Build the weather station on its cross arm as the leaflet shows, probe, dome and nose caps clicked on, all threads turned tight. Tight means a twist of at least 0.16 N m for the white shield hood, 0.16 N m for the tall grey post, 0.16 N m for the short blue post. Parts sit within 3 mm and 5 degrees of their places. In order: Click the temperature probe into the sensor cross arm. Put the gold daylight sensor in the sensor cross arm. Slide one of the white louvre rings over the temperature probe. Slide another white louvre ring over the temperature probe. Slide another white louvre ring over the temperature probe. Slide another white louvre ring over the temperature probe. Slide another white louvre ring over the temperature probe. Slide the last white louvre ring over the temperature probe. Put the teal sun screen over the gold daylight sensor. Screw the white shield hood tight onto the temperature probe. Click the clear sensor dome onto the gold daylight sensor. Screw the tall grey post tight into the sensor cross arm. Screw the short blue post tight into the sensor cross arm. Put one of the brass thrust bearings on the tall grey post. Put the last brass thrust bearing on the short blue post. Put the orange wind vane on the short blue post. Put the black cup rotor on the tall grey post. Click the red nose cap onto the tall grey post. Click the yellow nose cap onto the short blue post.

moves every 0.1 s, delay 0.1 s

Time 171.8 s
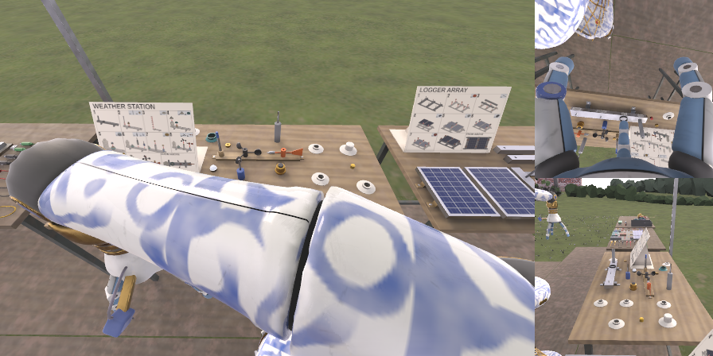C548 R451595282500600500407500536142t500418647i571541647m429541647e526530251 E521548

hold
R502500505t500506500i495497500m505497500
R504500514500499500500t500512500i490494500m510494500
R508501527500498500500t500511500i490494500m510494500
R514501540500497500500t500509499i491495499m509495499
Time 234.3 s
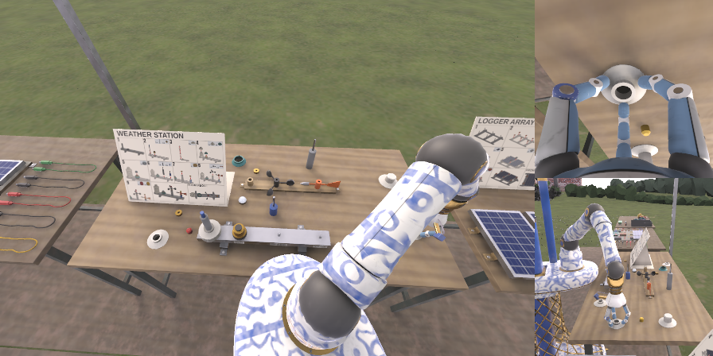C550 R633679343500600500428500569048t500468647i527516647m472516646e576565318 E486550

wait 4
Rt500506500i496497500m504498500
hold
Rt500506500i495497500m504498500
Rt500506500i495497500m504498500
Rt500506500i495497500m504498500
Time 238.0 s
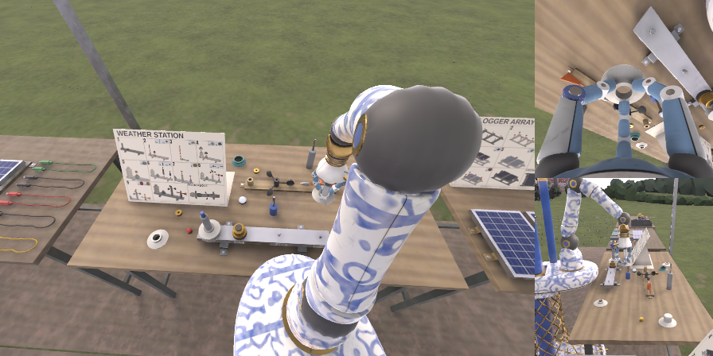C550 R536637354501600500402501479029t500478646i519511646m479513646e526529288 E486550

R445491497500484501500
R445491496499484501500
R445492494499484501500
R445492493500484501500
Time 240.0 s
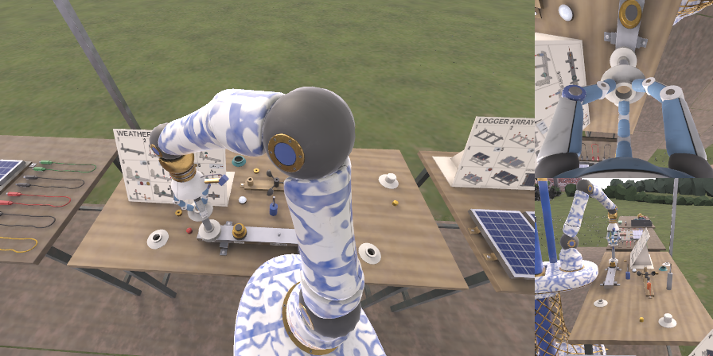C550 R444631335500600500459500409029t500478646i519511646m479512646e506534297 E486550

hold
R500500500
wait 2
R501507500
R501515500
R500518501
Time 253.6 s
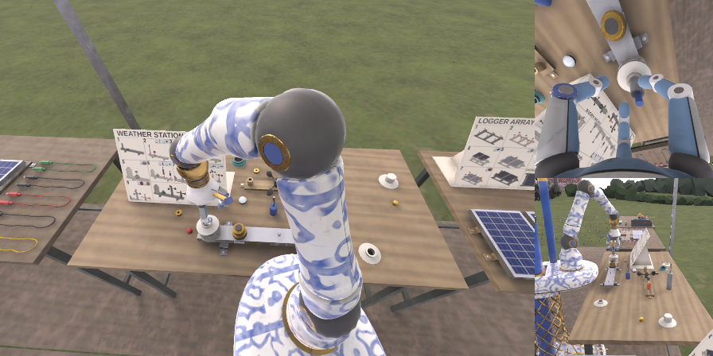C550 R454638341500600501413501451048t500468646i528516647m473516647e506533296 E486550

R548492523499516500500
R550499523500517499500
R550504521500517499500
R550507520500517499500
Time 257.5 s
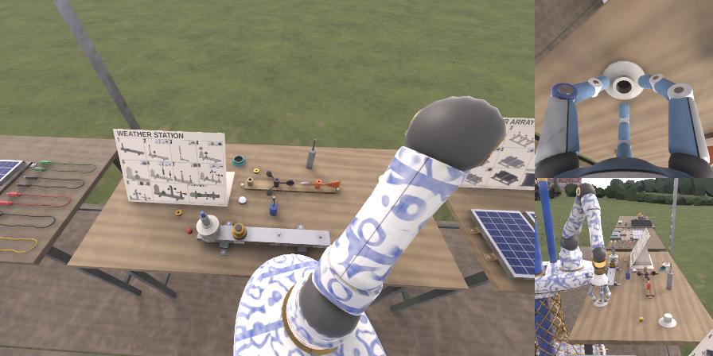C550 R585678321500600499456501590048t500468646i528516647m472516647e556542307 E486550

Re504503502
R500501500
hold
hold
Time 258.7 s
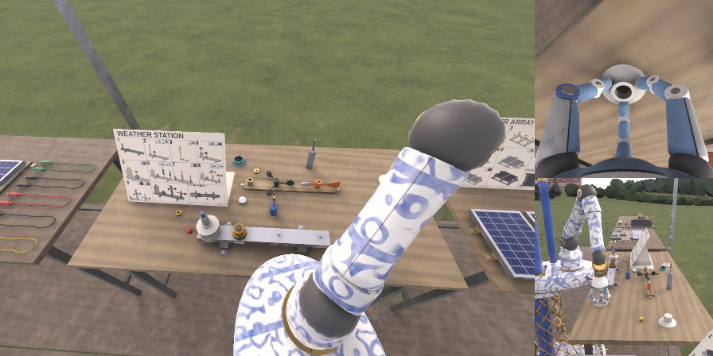C550 R585680321500600499456501590039t500472646i523514647m476514647e557543307 E486550

Rt500504500i496497500m504498500
Rt500499500i495497500m504497500
Rt500499500i495497500m505497500
Ri499500500
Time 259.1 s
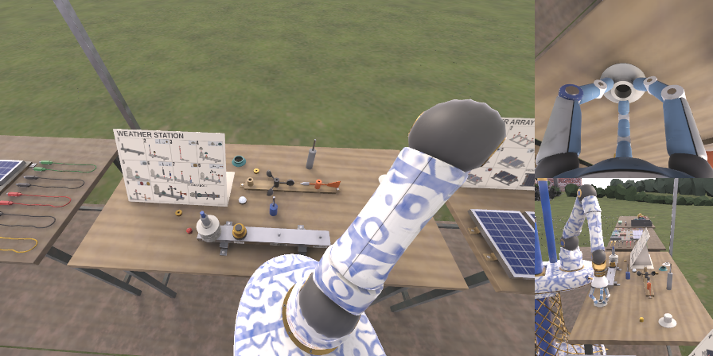C550 R585680321500600500456500590033t500474647i520511647m479512647e556543307 E486550

Rt500504499i496498498m504498498
Rt500510497i489494495m511495495
Rt500515495i482491491m517491491
R499495500t500515494i481490490m518490490
R497483502500499501500
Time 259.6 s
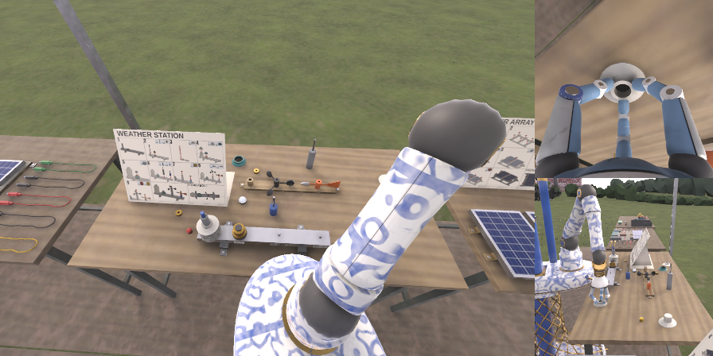C550 R585679321500600500456500590030t500476646i519511646m481511646e556542307 E486550

R490472509500496501500t500513494
R480467518500492500500
R471468524500489500500
R467471528500487500500
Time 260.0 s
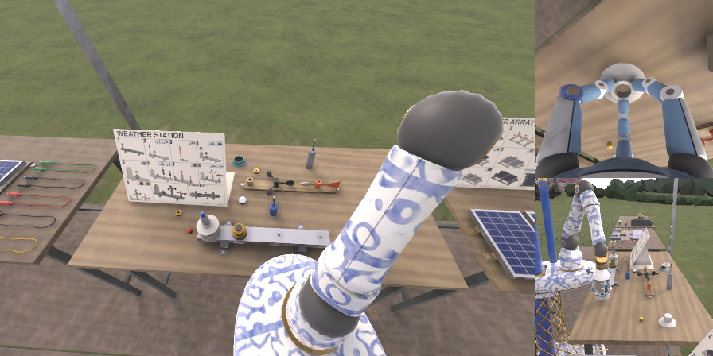C550 R579667326500600500448500586029t500476646i519511646m481511646e543535301 E486550

R465475529500486500500
R462478530500486501500
R460480529500485501500
R460481528500485501500
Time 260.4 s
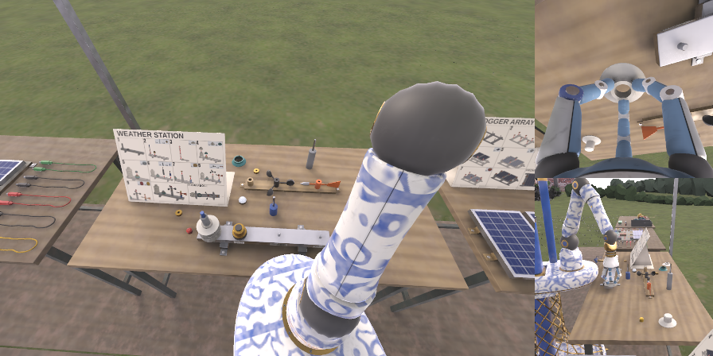C550 R563657338500600500432500573029t500476646i519511646m481511646e533532295 E486550

R459482527500485501500
R457483525500484501500
R456484523501483501500
R455484521501483501500
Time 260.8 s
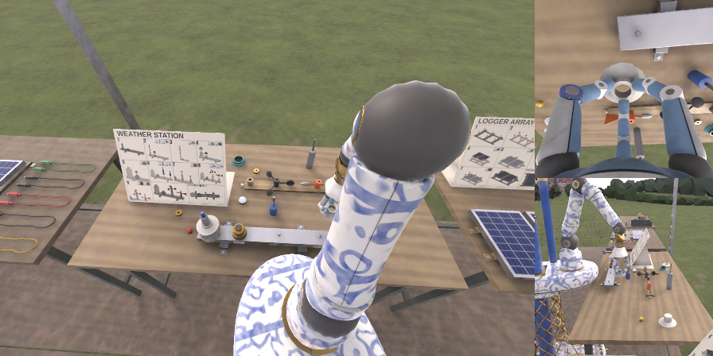C550 R544649349500600499416501554029t500476646i519511646m481511646e528530293 E486550

R453485518500483501500
R452485515500483501500
R451486511501482501500
R450486507501482501500
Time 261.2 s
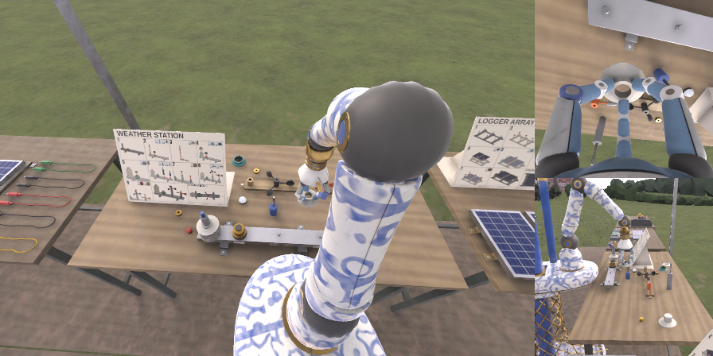C550 R524642356500600500405500531029t500476646i519511646m481511646e523530292 E486550

R449487503500483501500
R449488500500483501500
R450489495500482501500
R450489492500482501500
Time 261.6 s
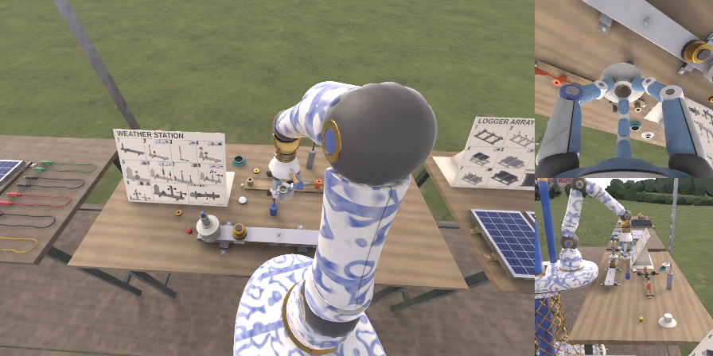C550 R502636357500600500400500505029t500476646i519511646m481511646e519530291 E486550

R450490489500483501500
R450491486500483501500
R451492483500484501500
R452493481500484501500
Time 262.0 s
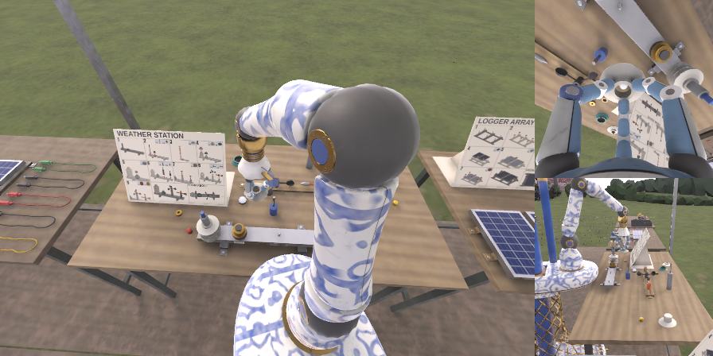C550 R480632352500600501402500478029t500476646i519511646m481511646e515530291 E486550

R453493480500484501500
R453494479499484500500
R454497478499485500500
R455499478500486501500
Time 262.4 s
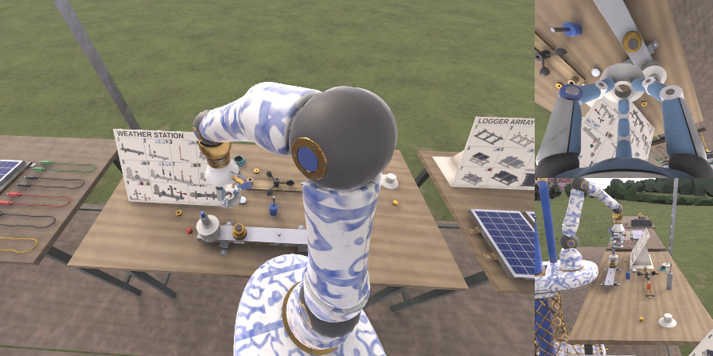C550 R459629343500600500410500456029t500476646i519511646m481511646e510531293 E486550

R463502481500488501500
R474505486500491501500
R486505493500495501500
R495503497
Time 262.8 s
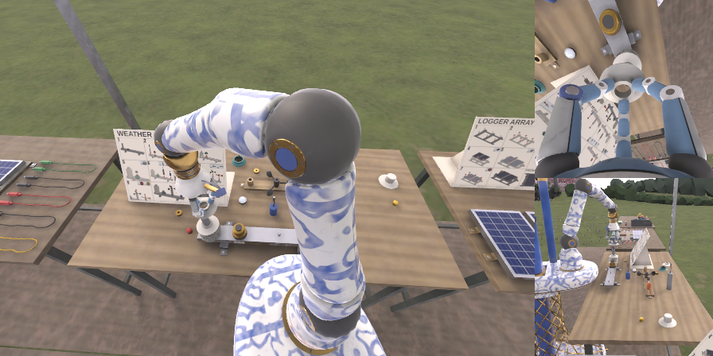C550 R445631335500600501419500442029t500476646i519511646m481511646e505533295 E486550

hold
hold
hold
hold
hold
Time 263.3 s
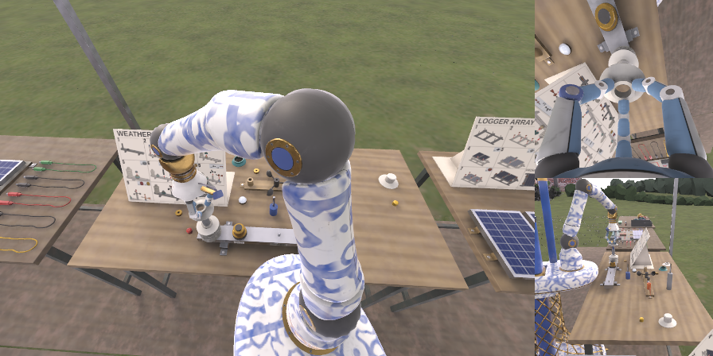C550 R444631335499600500419500441029t500476646i519511646m481511646e505533295 E486550

hold
R500508500
R499517500
R499520500
R500518499
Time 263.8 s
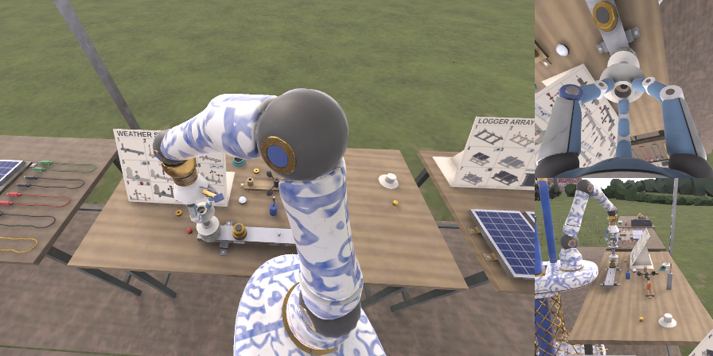C550 R444637335500600500419500441029t500476646i519511646m481511646e503534297 E486550

R500514499
R500512500i482489490m518491491
R500517500
R500523499
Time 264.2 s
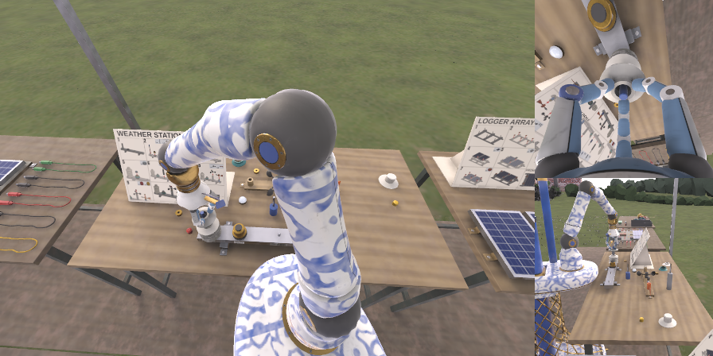C550 R444644335500600500419500441029t500476646i519511646m481511646e501536300 E486550

R500522500
R500516500
R501508500
R501502500
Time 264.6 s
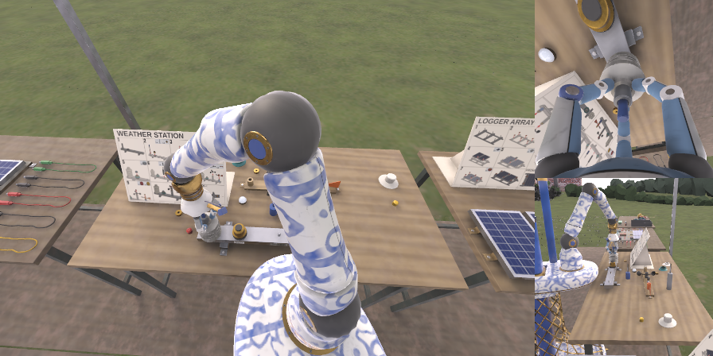C550 R444651335499600500419500441029t500476646i519510646m481511646e499538303 E486550

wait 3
Rt500507497i491494496m509495496
Rt500499500i499500500m501500500
Ri501501500m499500500
Rt500499500i501501500m499501500
R500501500t500498500i502501500m498501500
R500498500t500497500i502501500m498501500
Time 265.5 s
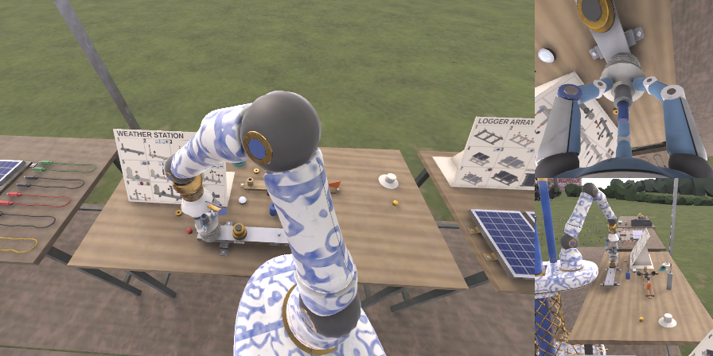C550 R444651335499600500419500441034t500474646i521512647m479512647e499538303 E486550

R500486501t500494500i508504500m493504500
R502473503t500496500i507504500
R508464510500504500500i504503500
R514462521500507500500m498501500
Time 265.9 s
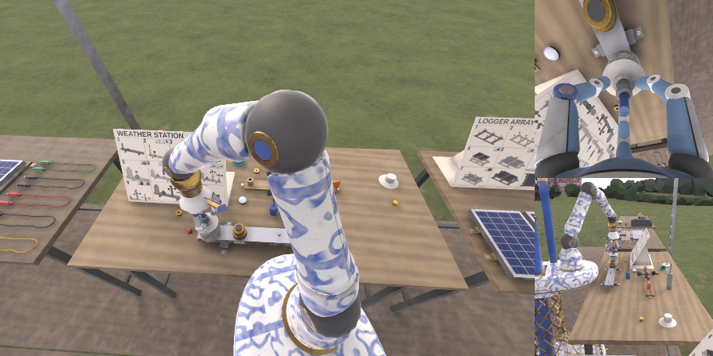C550 R445643336499600501419500442046t500468646i527515647m473515647e503535299 E486550

R523477532499511499500
R529496540499513499500
R530510543500514499500
R529515540500514499500
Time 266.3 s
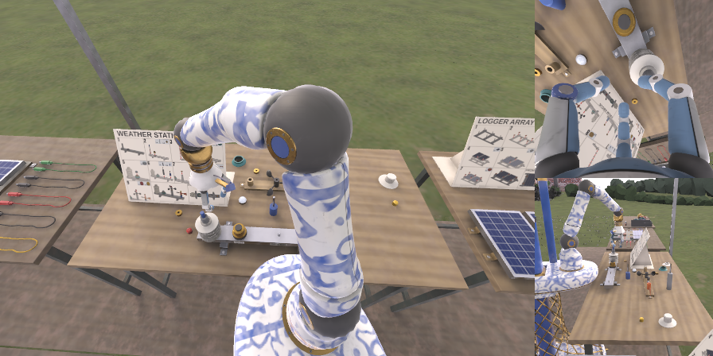C550 R455636350500600500410500457048t500468646i527516647m472516647e506536303 E486550

R523512530500511500500
R515507521501507500500
R508502511
hold
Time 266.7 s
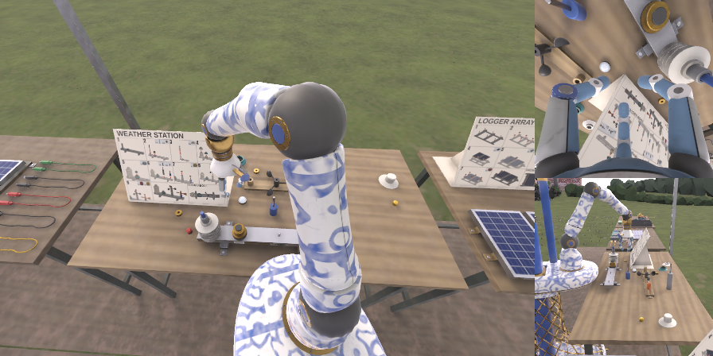C550 R464641362500600500405500470048t500468646i527516647m472516647e507538308 E486550

hold
R500500499
hold
hold
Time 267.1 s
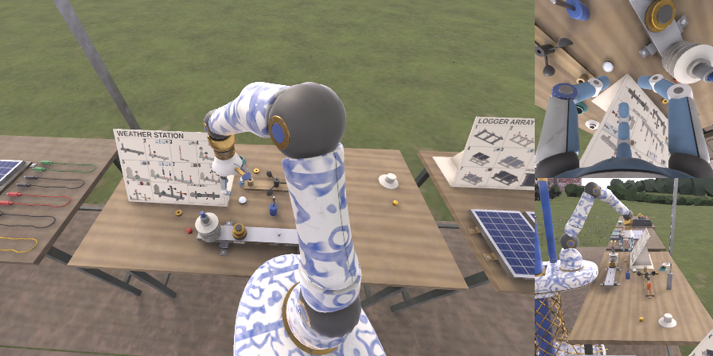C550 R464641363500600500405500470048t500468646i527516647m472516647e507538308 E486550

B500501501
B502507506
B506518516
B510531528
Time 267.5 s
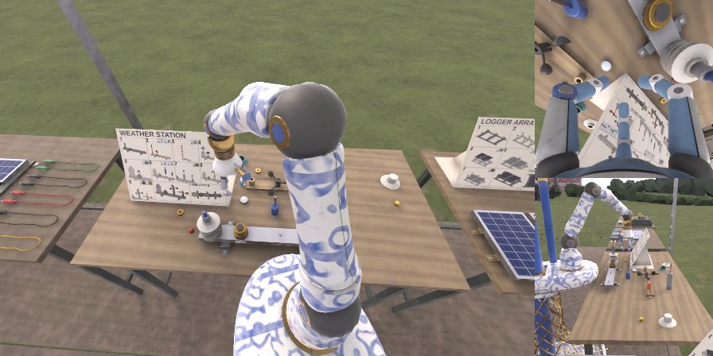C550 R463640363500600500405500470048t500468646i527516647m472516647e506538308 E486550

B513542538
B514550545
B515554549
R499500500500501500500 B516555549
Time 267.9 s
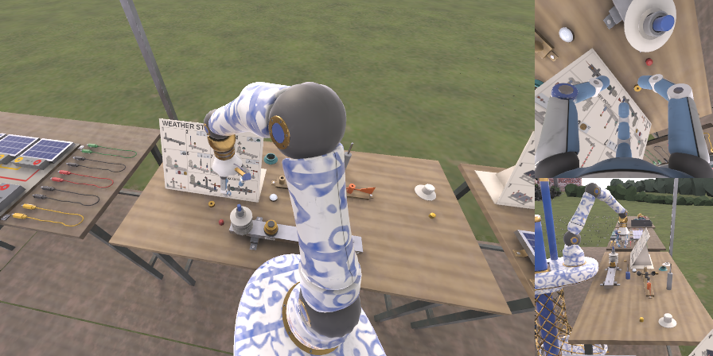C550 R464641362500600500405500470048t500468646i527516647m472516647e507538308 E486550

R500500500 B516553547
B514547542
B511538534
B508527524
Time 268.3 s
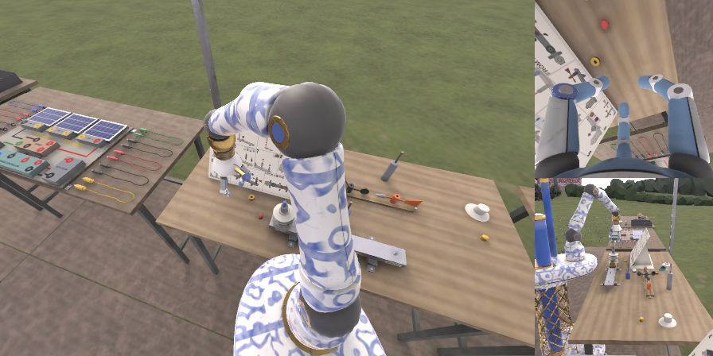C550 R464641362501600500404500471048t500468646i527516647m472516647e508538308 E486550

R502499500 B504514513
B503504505
B507501505
B514503510
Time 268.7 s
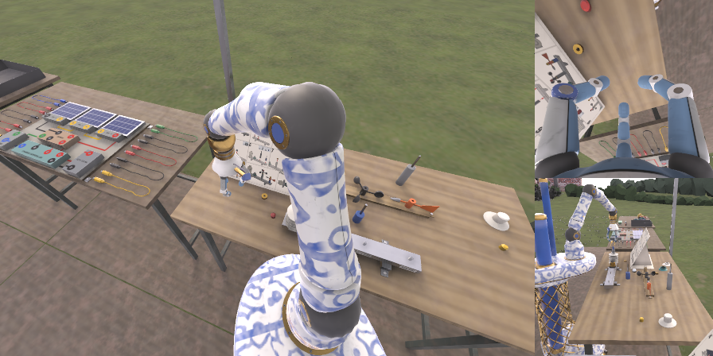C550 R464640363500600500404500471048t500468646i527516647m472516647e507538308 E486550

B520506515
B526509520
B532510525
B536511528
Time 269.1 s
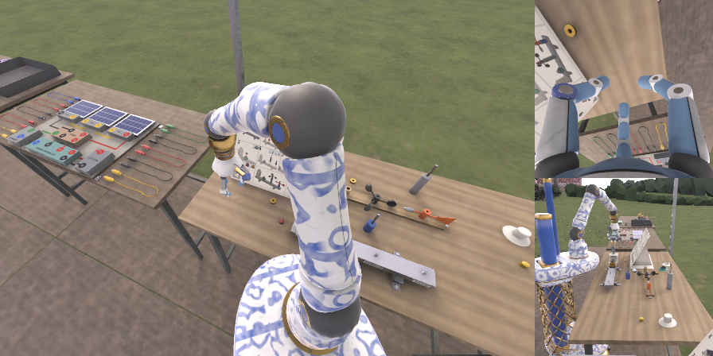C550 R464640363500600500404500471048t500468646i527516647m472516647e507538308 E486550

B539512530
B542513532
B543514533
B542514532
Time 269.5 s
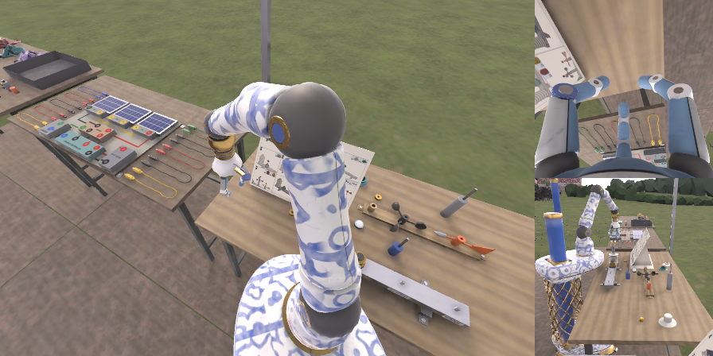C550 R464641362500600500404500471048t500468646i527516647m472516647e507538308 E486550

B541513531
B539512530
B535511527
B530510524
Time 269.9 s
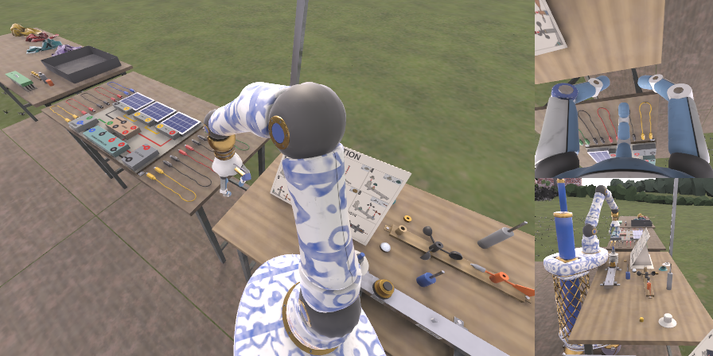C551 R464641362500600500404500471048t500468646i527516647m472516647e507538307 E486550

B525508520
B519506515
B513504509
B506502504
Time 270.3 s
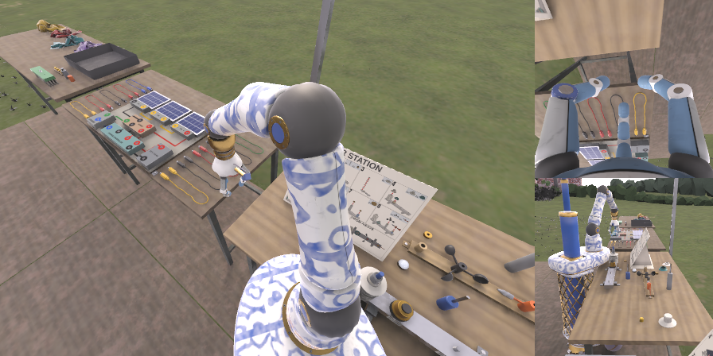C551 R464641362500600500404500471048t500468646i527516647m472516647e507538308 E486550

hold
hold
hold
hold
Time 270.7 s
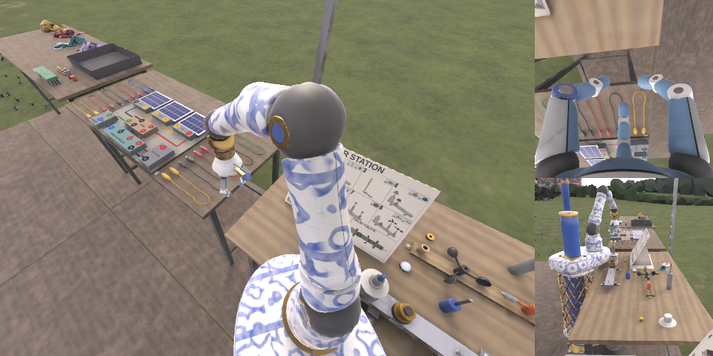C550 R464641362500600500404500471048t500468646i527516647m472516647e507538308 E486550

R507495501500502500500
R516488502500504500500
R528481505500506500500
R538475507500509500500
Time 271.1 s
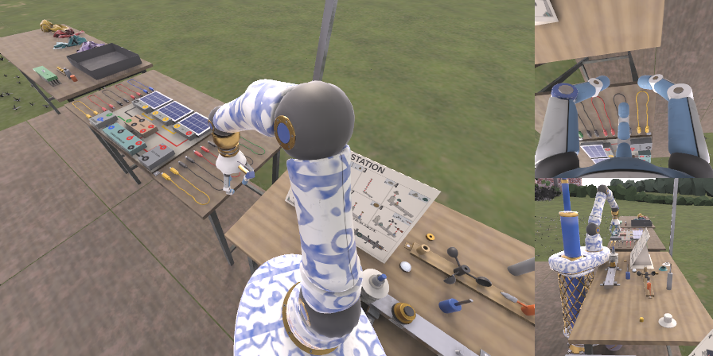C550 R470636364500600500403500476048t500468646i527516647m472516647e511536305 E486550

R544473508500511500500
R546473508500511500500
R547475508500511499500
R548476509500511499500
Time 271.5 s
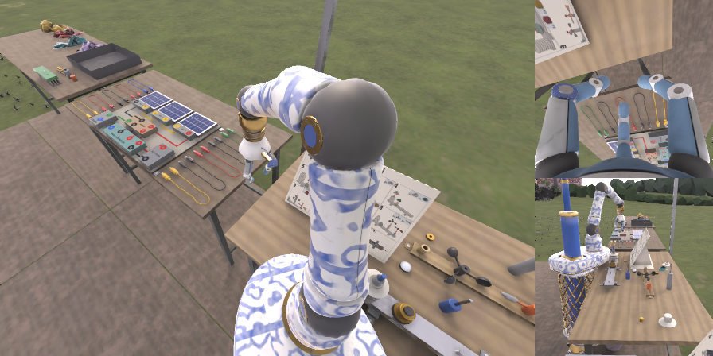C550 R490624367500600500400500492048t500468646i527516647m472516647e518532297 E486550

R549477509499512499500
R550479509499512500500
R550481508500512500500
R551482508500512499500
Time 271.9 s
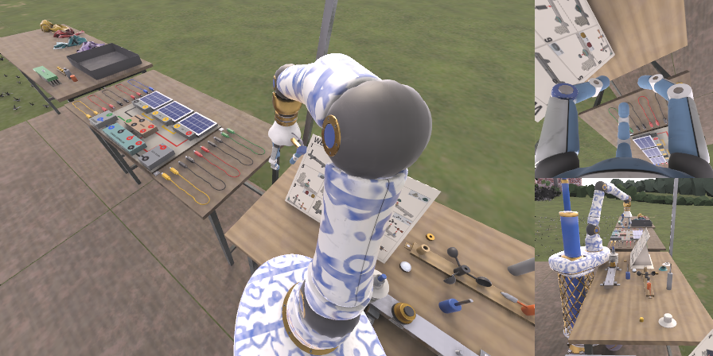C550 R512615371499600500401499510048t500468646i527516647m472516647e522531294 E486550

R551484509500512499500
R552486510500512499500
R552487509500513499500
R552489508500513499500
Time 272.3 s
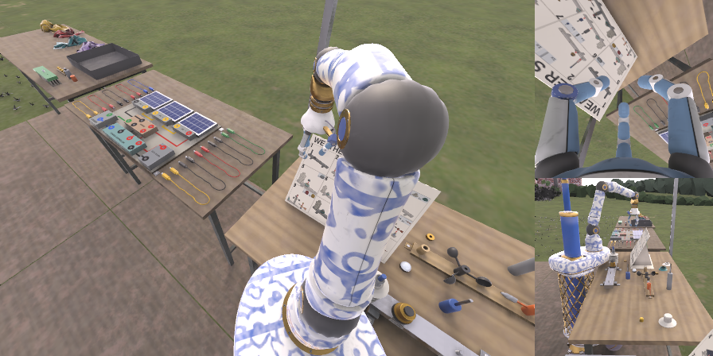C550 R534608375500600500404500529048t500468646i527516647m472516647e527531296 E486550

R553492509500512499500
R554494509500513500500
R554496509500513500500
R553499509500513499500
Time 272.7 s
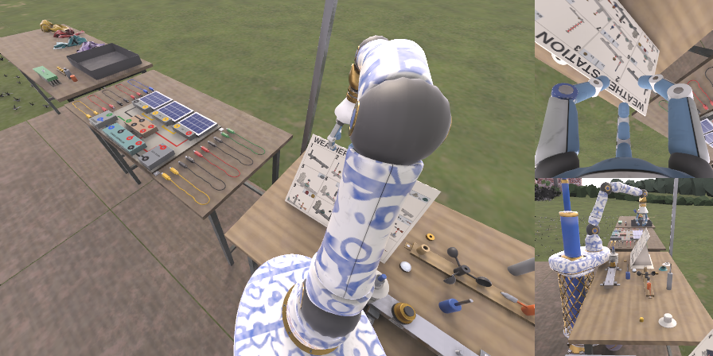C550 R558605379499600500412499547048t500468646i527516647m472516647e532534303 E486550

R553503509500513499500
R554507509500513499500
R553511508501512499500
R551515508501512499500
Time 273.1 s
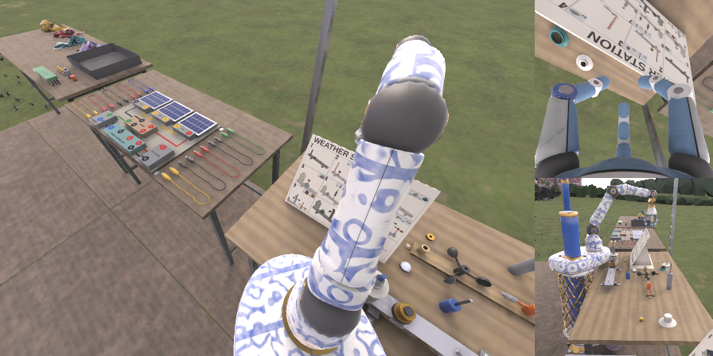C550 R581608383500600500423500563048t500468646i527516647m472516647e542541313 E486550

R549520508500512499500
R547526508500511499500
R543532507501510499500
R539536506501510500500
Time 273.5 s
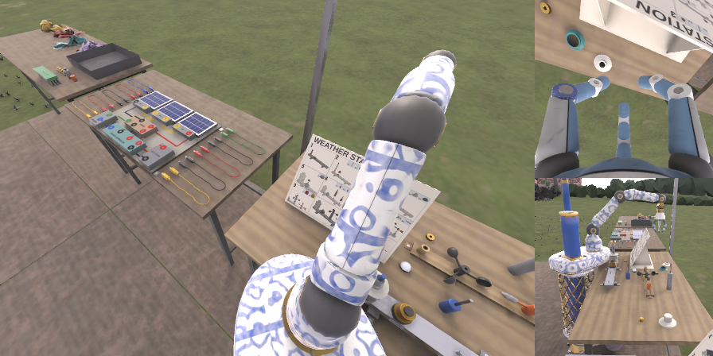C550 R602619386500600499434500575048t500468646i527516647m472516647e553552323 E486550

R535540506501509500500
R530545505501507499500
R524548504500506499500
R519550503500505499500
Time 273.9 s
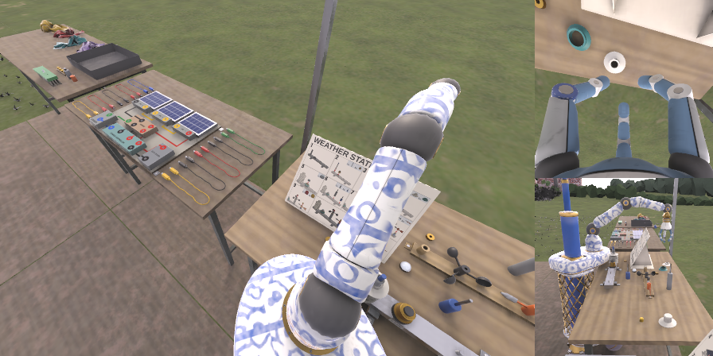C550 R615638389499600499444500583048t500468646i527516647m472516647e563565329 E486550

R515553503501504499500
R510552502501503499500
R506549501
R503544501
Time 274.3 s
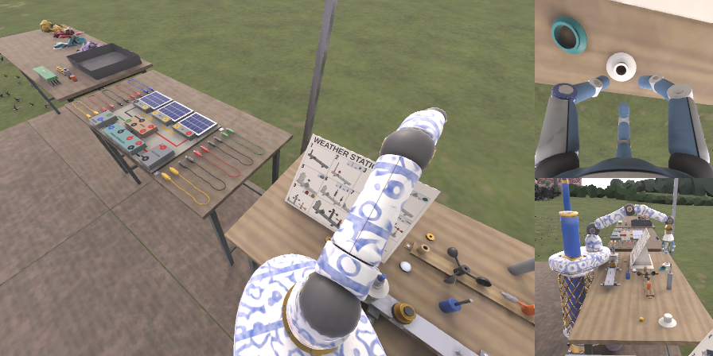C550 R620660390500600499447500585048t500468646i527516647m472516647e568576333 E486550

R502531500
R500517500
R499510500
R500508500500501500500
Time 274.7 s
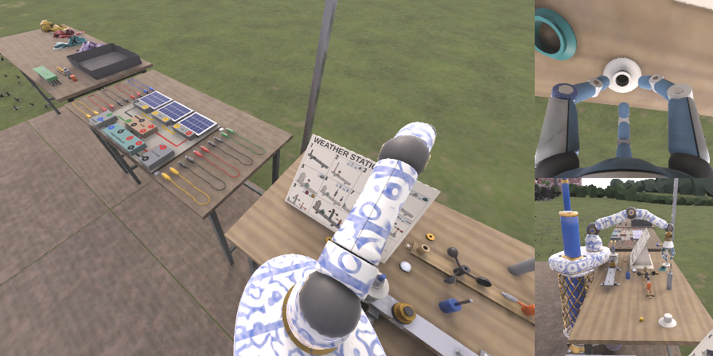C550 R621670390500600500447500585048t500468646i527516647m472516647e569580335 E486550

R500505500
hold
hold
hold
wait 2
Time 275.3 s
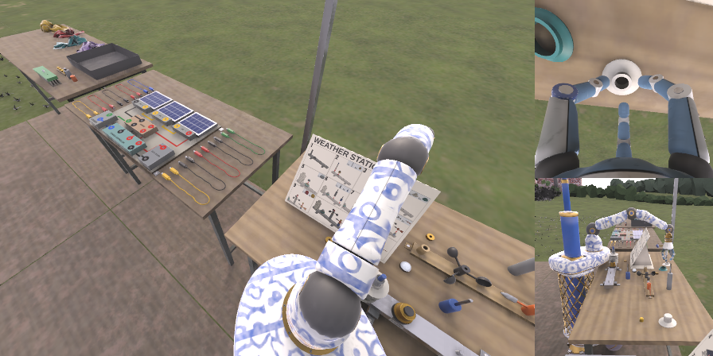C550 R621672390500600500448500585048t500468646i527516647m472516647e569581335 E486550

hold
R502508500
R503516499501500500500
R502518500
R501514500
